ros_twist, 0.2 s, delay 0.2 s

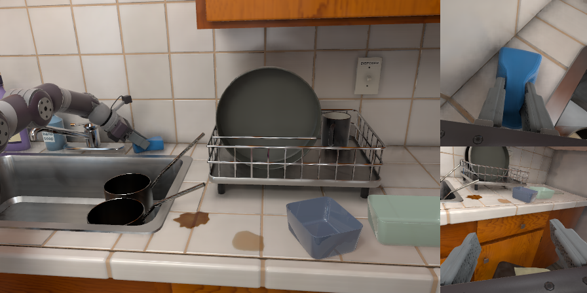R 332 -20 108, 58 81 -7, 77 -53 35, 94. L 203 867 31, 59 41 -69, 51 -86 -7, 26. Camera 613 -252 472, -12 92 -37, 99 12 -3

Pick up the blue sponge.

right_twist: {linear: {x: 0.000, y: 0.002, z: 0.000}, angular: {x: 0.00, y: 0.00, z: 0.00}}
right_gripper: {position: 0.094}
left_twist: {linear: {x: 0.000, y: -0.010, z: 0.069}, angular: {x: 0.00, y: 0.00, z: 0.00}}
left_gripper: {position: 0.021}
